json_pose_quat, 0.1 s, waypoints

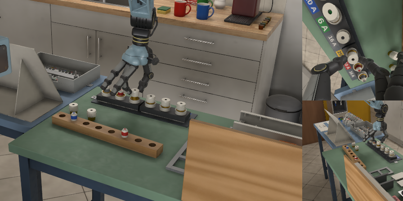R 864 3 85, -7 3 -100, -94 34 8, 31, tips 0 -27 176, 30 124 157, 0 27 178, -30 125 156. Camera -410 -792 742, 79 45 -43, 51 -86 5
{"arm": {"position": [0.864, 0.003, 0.085], "rotation": [0.019, 0.574, -0.818, -0.034], "gripper": 0.031, "thumb": [0.000, -0.027, 0.176], "index": [0.030, 0.124, 0.157], "middle": [0.000, 0.027, 0.178], "ring": [-0.030, 0.125, 0.156]}}

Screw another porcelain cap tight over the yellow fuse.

{"arm": {"position": [0.864, 0.002, 0.085], "rotation": [0.020, 0.567, -0.823, -0.034], "gripper": 0.015, "thumb": [0.000, -0.022, 0.174], "index": [0.030, 0.120, 0.161], "middle": [0.000, 0.016, 0.175], "ring": [-0.030, 0.119, 0.161]}}
